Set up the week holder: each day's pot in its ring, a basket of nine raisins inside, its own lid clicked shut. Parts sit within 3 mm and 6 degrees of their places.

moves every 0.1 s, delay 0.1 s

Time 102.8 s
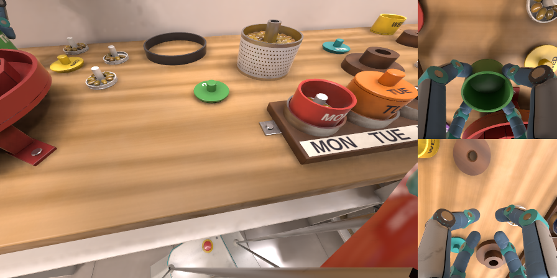C552 R614511344500600501466500406030t500478623i522500623m500521623r478500623e630427279 L406521320500600500558500582052t500532623i533500623m500467623r467500623e391467249 E470552

L507501501501498501500
L516503502501495501500
L530499500500494500500
L541494499500494500500
L549493500500498500500
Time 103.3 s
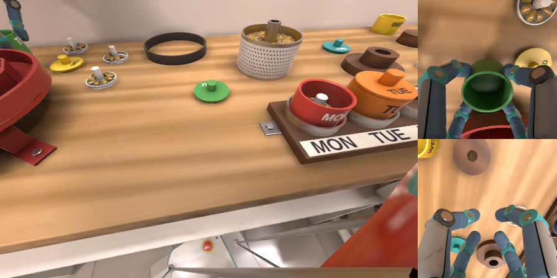C552 R614511344500600500466500406030t500478623i522500623m500521623r478500623e630427279 L413522320500600500553500585052t500532623i533500623m500467623r467500623e393467251 E470552

L552495501500503500500
L553498502500506500500
L553502502500507500500
L553502503500506500500
L552500502500505500500
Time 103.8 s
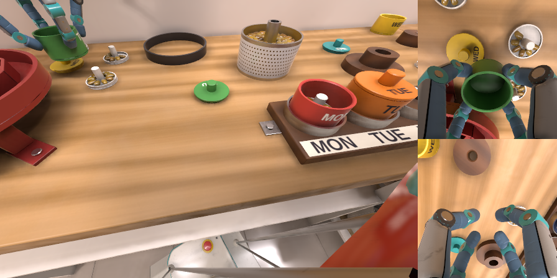C552 R614511344500600501466500406030t500478623i522500623m500521623r478500623e630427279 L440521321499600500557500582052t500532623i533500623m500467623r467500623e405467258 E470552

L547498495500505499500
L541496484501505499500
L533495470501506500500
L526495458500507500500
L518495451499508500500
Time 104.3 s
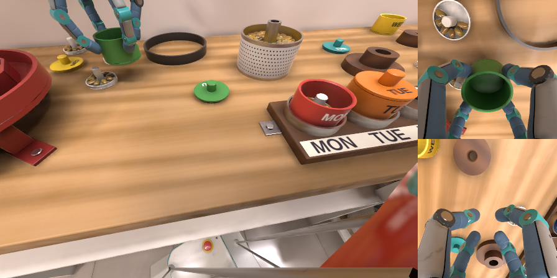C552 R614511344500600500466500406030t500478623i522500623m500521623r478500623e630427279 L463520316500600501565500576052t500532623i533500623m500467623r467500623e414467263 E470552

L512493449500510500500
L506490452500513500500
L502487458499514500500
L501488471499512500500
L501490483500510500500
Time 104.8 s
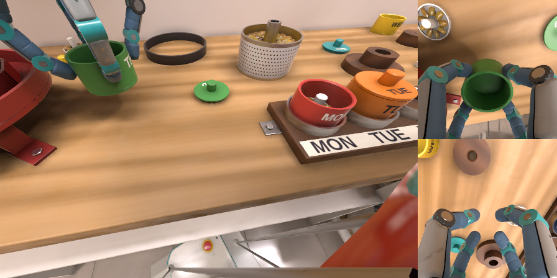C552 R614511344500600500466500406030t500478623i522500623m500521623r478500623e630427280 L469516289499600501580500560052t500532623i533500623m500467623r467500623e404465258 E470552

L501494492
L501497498499502500500
hold
L500499500
hold
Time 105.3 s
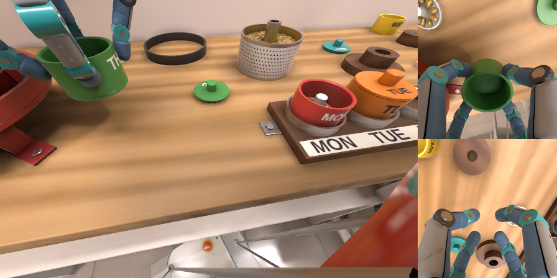C552 R614511344500600501466500406030t500478623i522500623m500521623r478500623e630427279 L470514286500600500584500554052t500532623i533500623m500467623r467500623e404465258 E470552

B495500499
B487500496
B478500492
B468500488
B460500486
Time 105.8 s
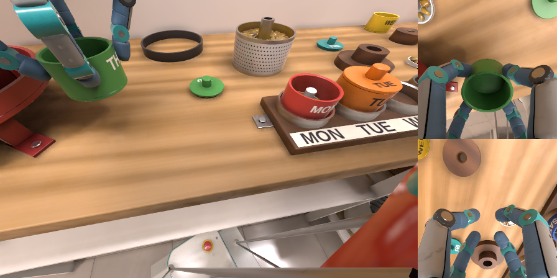C552 R614511343500600500466500406030t500478623i522500623m500521623r478500623e630426279 L470514286500600500584500554052t500532623i533500623m500467623r467500623e404465258 E470552

B452500483
B445500480
B439500477
R502498498 B435499475
L501498499 B432499473
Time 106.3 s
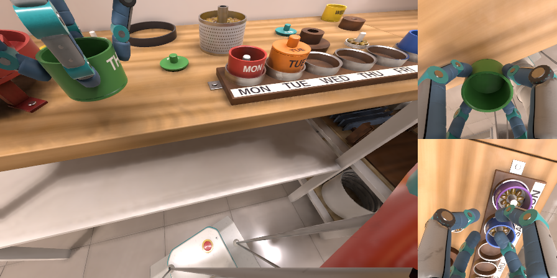C552 R614511343500600500466500406030t500478623i522500623m500521623r478500623e632426275 L470514286500600500584500554052t500532623i533500623m500467623r467500623e406465255 E470552

B430500469
B430500466
L501499499 B430500467
B433500465
R500499499 B437500464
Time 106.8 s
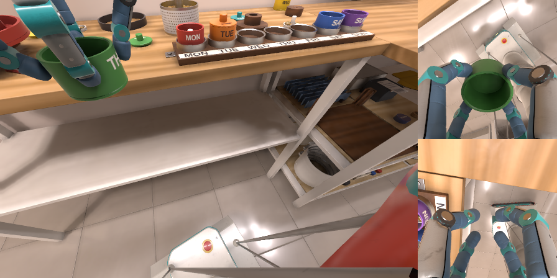C552 R615511343500600501466500406030t500478623i522500623m500521623r478500623e630427279 L470514286499600500584500554052t500532623i533500623m500467623r467500623e404465258 E470552

B442500464
B448500466
B455500469
B463500472
B472500475
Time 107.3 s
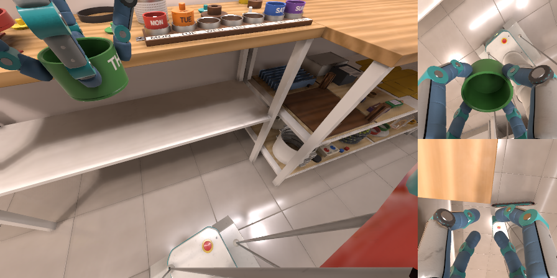C552 R614511343500600501466501406030t500478623i522500623m500521623r478500623e630427280 L470514287499600500584500554052t500532623i533500623m500467623r467500623e404465259 E470552

B481500478
B491500483
R499500502 L499499501 B503500483
R499500502 B516499477
B529499468
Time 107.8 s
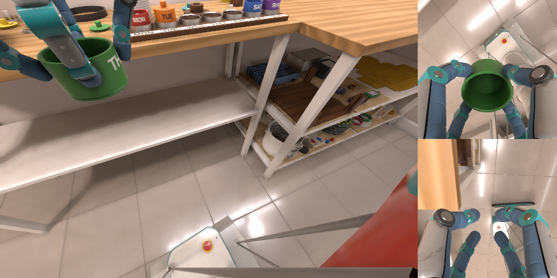C552 R614511344500600501466501406030t500478623i522500623m500521623r478500623e630427280 L470514287499600500584500554052t500532623i533500623m500467623r467500623e404465259 E470552

B541499461
R500499501 B551498453
R500499500 B558498441
L501499501 B562496434
B563495434
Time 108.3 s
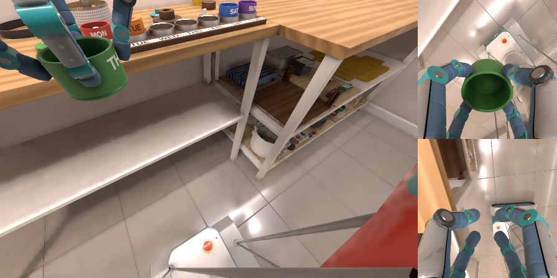C552 R615511343500600501466500406030t500478623i522500623m500521623r478500623e630426279 L470514287500600500584500554052t500532623i533500623m500467623r467500623e404465258 E470552

B560494440
B554493451
B547492464
R500499500 B536491482
L500499499 B523490496
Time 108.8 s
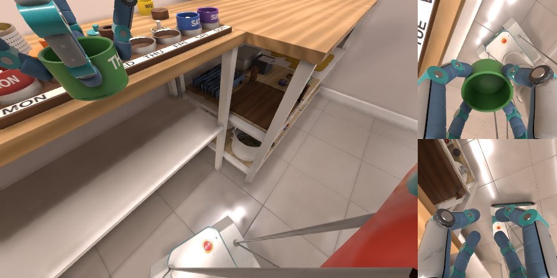C552 R615511343500600501466500406030t500478623i522500623m500521623r478500623e630426279 L470514287500600500584500554052t500532623i533500623m500467623r467500623e404465258 E470552

R500498499 L500498497 B511489511
hold
hold
hold
hold
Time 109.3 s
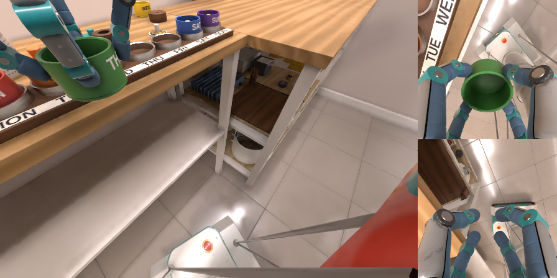C552 R614511344500600501466500406030t500478623i522500623m500521623r478500623e630427279 L470514286500600500584500554052t500532623i533500623m500467623r467500623e404465258 E470552

hold
R500499499
hold
hold
hold
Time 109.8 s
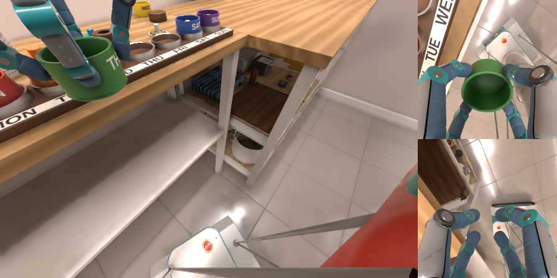C552 R614511344500600500466500406030t500478623i522500623m500521623r478500623e630427279 L469514286500600500584500554052t500532623i533500623m500467623r467500623e404465258 E470552

B500500500 E502499
E517493
E546483
E580471
E609461
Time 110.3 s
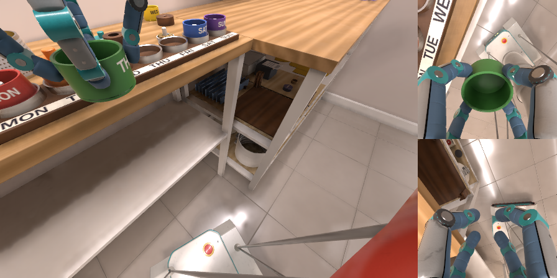C550 R621511336500600501460501408030t500478623i522500623m500521623r478500623e632427271 L473515288499600500588500548052t500532623i533500623m500467623r467500623e405465264 E474550

E626455
E626454
E610460
E579471
hold
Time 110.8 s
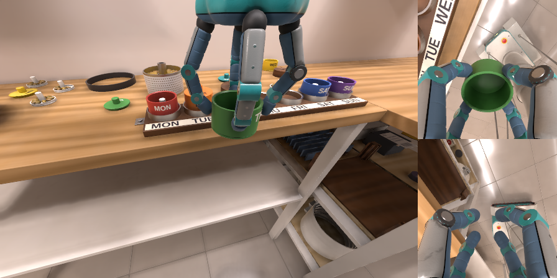C538 R659516244500600501415500448030t500478623i522500623m500521623r478500623e631432184 L511519290500600500599500489052t500532623i533500623m500467623r467500623e442470309 E509538

hold
hold
hold
hold
hold
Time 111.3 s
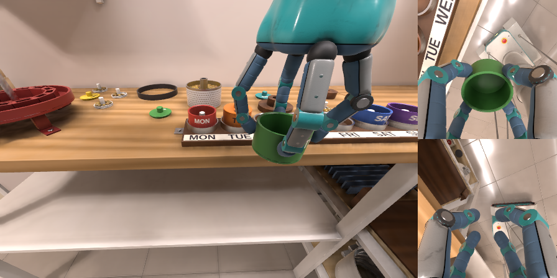C535 R660517219500600501408500462030t500478623i522500623m500521623r478500623e623433164 L520520287500600500597500474052t500532623i533500623m500467623r467500623e455471317 E518534

hold
L505500506500503500500
L511501513500507500500
L518501520500513500500
L524501525500517499500
